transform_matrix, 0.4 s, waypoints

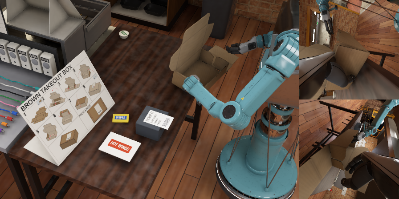R 320 -176 893, 85 -33 -42, 38 92 5, 27, tips 15 26 124, 21 67 125, 4 68 125. L 462 122 806, 53 -21 -82, 21 97 -11, 4, tips 16 -38 123, 22 -56 124, 5 -59 124. Base. Camera 113 1455 2078, 26 -66 -71, -92 -39 2
right matrix: -0.372 0.379 0.847 0.320 0.198 0.924 -0.327 -0.176 -0.907 0.046 -0.419 0.893; gripper: 0.027; thumb: 0.015 0.026 0.124; index: 0.021 0.067 0.125; middle: 0.004 0.068 0.125
left matrix: -0.819 0.213 0.532 0.462 0.117 0.971 -0.208 0.122 -0.561 -0.108 -0.821 0.806; gripper: 0.004; thumb: 0.016 -0.038 0.123; index: 0.022 -0.056 0.124; middle: 0.005 -0.059 0.124
base: 0.000 0.000 0.000

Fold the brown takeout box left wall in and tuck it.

right matrix: -0.315 0.284 0.906 0.258 0.122 0.958 -0.258 -0.230 -0.941 0.029 -0.336 0.813; gripper: 0.015; thumb: 0.015 0.032 0.123; index: 0.021 0.062 0.125; middle: 0.004 0.065 0.125
left matrix: -0.801 0.222 0.557 0.463 0.120 0.970 -0.214 0.123 -0.587 -0.104 -0.803 0.798; gripper: 0.000; thumb: 0.019 -0.060 0.113; index: 0.021 -0.045 0.119; middle: 0.005 -0.052 0.121
